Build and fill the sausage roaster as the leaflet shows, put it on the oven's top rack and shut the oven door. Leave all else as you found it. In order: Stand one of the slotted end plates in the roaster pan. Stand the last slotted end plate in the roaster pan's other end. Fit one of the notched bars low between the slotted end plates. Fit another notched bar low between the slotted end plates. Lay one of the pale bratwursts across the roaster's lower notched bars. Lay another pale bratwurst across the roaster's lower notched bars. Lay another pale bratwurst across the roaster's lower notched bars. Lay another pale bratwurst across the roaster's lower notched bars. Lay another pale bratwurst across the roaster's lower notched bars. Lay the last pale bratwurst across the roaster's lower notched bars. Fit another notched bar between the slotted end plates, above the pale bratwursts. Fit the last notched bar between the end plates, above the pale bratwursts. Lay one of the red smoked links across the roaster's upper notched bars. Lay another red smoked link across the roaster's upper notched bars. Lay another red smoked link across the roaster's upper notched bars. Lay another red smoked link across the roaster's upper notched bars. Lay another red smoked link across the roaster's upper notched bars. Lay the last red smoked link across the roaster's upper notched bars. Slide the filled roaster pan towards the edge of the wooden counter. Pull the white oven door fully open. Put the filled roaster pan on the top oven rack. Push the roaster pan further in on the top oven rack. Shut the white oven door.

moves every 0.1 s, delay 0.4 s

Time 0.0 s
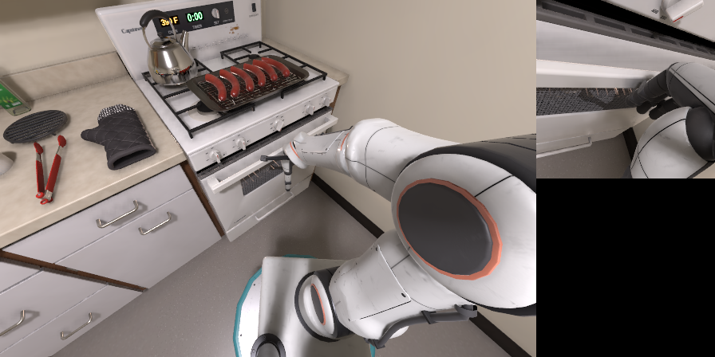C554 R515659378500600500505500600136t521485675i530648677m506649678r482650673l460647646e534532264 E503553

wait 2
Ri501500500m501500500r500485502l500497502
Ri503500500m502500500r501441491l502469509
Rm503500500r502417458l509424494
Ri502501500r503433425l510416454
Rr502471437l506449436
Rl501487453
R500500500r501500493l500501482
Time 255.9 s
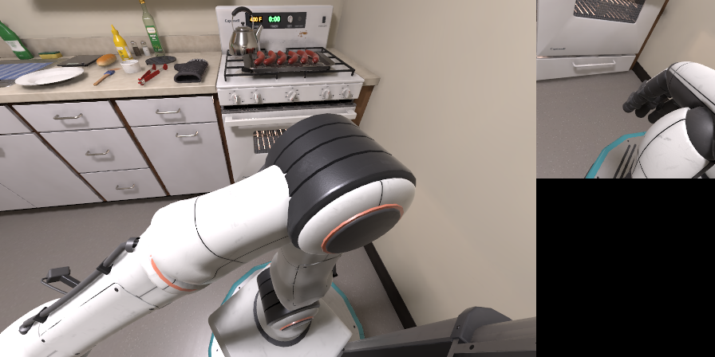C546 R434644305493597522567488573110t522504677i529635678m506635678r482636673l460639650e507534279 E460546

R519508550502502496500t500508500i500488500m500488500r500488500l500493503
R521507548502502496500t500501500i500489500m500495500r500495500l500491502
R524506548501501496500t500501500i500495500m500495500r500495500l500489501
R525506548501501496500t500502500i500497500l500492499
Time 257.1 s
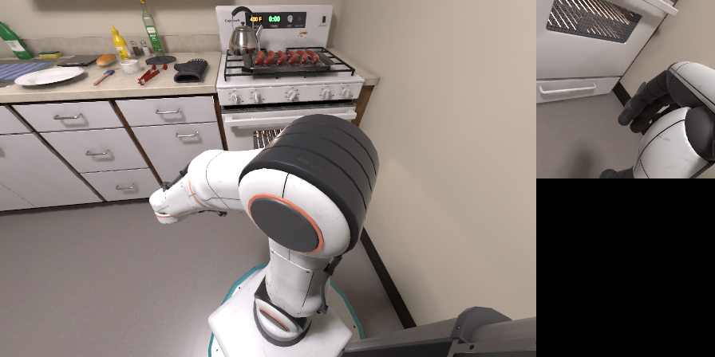C547 R462653366509598519568480570062t522525676i529607678m506609678r482611673l461613655e503534279 E460546

R534494541502496499500
R534492541503496500500
R534489540503496500500
R536488540504495499500
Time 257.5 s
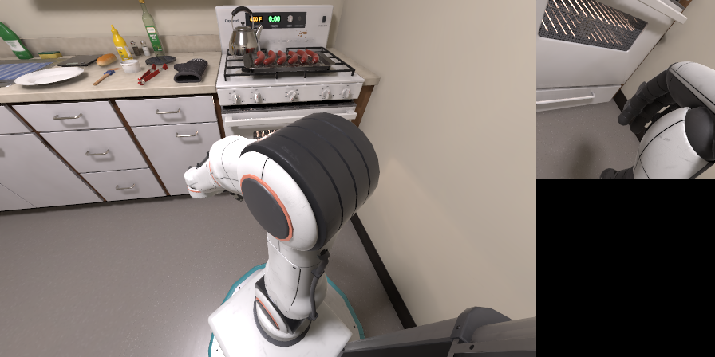C547 R478653387509598518564480574064t522524677i530609678m506609678r482611673l461613655e502534281 E460546

R536487539504494499500
R536485538504494499500
R536482537505494499500
R536481536506494499500
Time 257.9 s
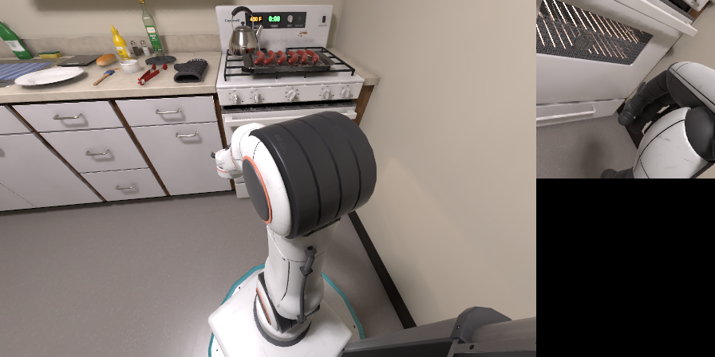C547 R493650405507598520559480578064t522523677i530609678m506609678r482611673l461613655e502534284 E460546

R536479534506493499500
R537478533506493499500
R537477532506493498500
R537476532507493498500
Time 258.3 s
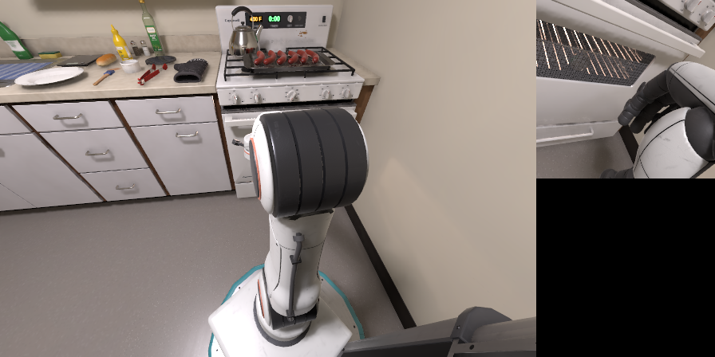C547 R507644420505597524551477583064t521523677i530609678m506609678r482611673l461613655e503535289 E460546

R538474531507493498500
R539473531507493498500
R538472530507492498500
R538472529507492497500
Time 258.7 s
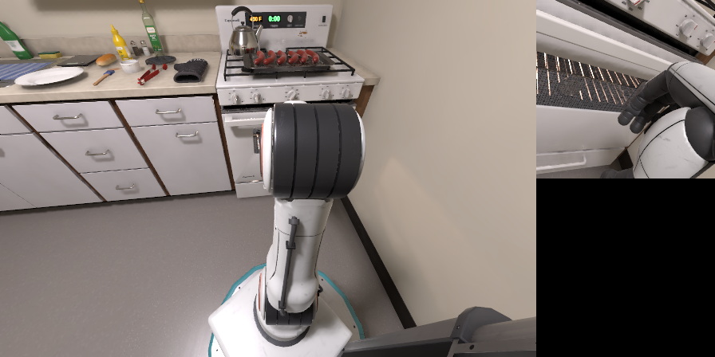C547 R523636435503595531541470586064t522523677i530609678m506609678r482611673l461613655e506535295 E460546

R540469530508492497500
R541470530509491497500
R542473529510491497500
R543476529511491497500
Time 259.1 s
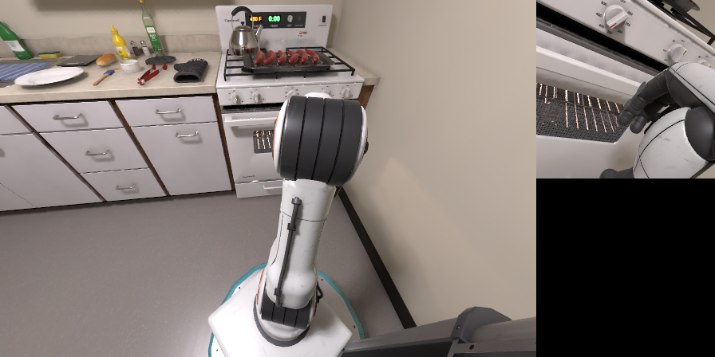C547 R539627448501592539529462588064t521523677i530609678m506609678r482611673l461613655e511538302 E460546

R544479529511491497500
R545483529512491496500
R545489528514491496500
R545494527514491497500
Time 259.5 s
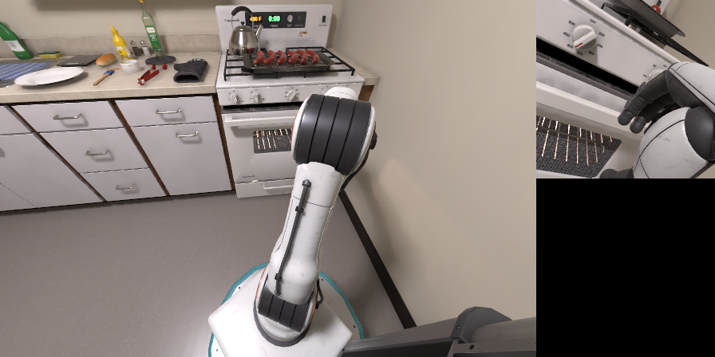C547 R557616461499587549515451586064t522523677i530609678m506609678r482611673l461613655e520543313 E460546

R539499523513492498500
R529502517512494498500
R517502509
hold
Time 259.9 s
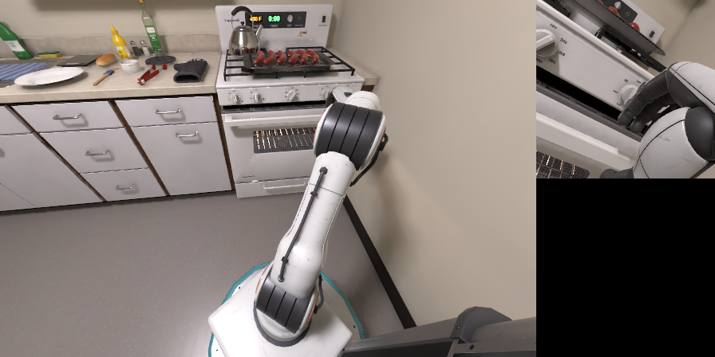C547 R576610474495578562499438578064t521523677i530609678m506609678r482611673l461613655e535554326 E460546

hold
R499498500501500500500
hold
hold
